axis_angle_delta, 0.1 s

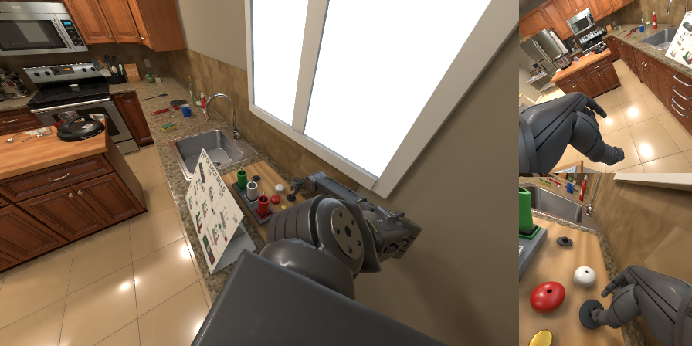R 182 -671 980, 24 10 -97, 42 -91 0, 13, tips 13 21 105, 13 57 106, 5 37 63, -8 34 56, -17 33 50. L 425 346 1253, -9 -24 -97, -94 34 0, 37, tips 12 -5 104, 13 -73 106, 5 -37 62, -9 -34 55, -18 -33 50. Base. Head -65 42. Camera 86 -76 1619, 32 -68 -66, -91 -42 0

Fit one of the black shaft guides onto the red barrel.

right position: 0.0 0.0 -2.2; gripper: 1.3; thumb: 0.0 0.0 0.0; index: 0.0 0.0 0.0; middle: 0.1 0.0 0.0; ring: 0.0 0.0 0.0; little: -0.1 0.0 -0.1
left position: 0.0 0.0 0.0; rotation: -0.79 0.61 -0.03 0.1; gripper: 3.7; thumb: 0.0 0.1 0.0; index: 0.0 -0.1 0.0; middle: -0.1 0.1 0.0; ring: 0.0 0.0 0.0; little: 0.0 0.0 0.0
base: 0.0 0.0 0.0
